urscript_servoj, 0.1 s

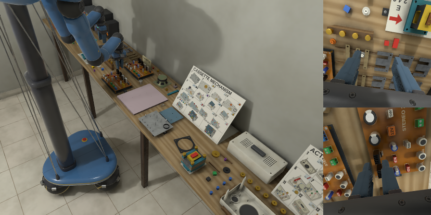R joints -39 16 77 0 -93 -51, 434 73 96, 0 0 -100, -100 0 0, 21. L joints 23 8 103 0 -111 -23, 446 370 180, 0 0 -100, 0 100 0, 60. Torso joints 845. Base. Camera -253 -1360 1068, 46 60 -65, 82 -58 4
servoj([-0.6840, 0.2817, 1.3450, -0.0019, -1.6242, -0.8876]) # right
rq_move(199) # right
servoj([0.3977, 0.1423, 1.7987, -0.0011, -1.9445, -0.4010]) # left
rq_move(93) # left
set_torso([0.845])
set_base([0.000, 0.000, 0.0000])

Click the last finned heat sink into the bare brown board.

servoj([-0.6936, 0.2587, 1.5183, -0.0030, -1.7803, -0.7225]) # right
rq_move(201) # right
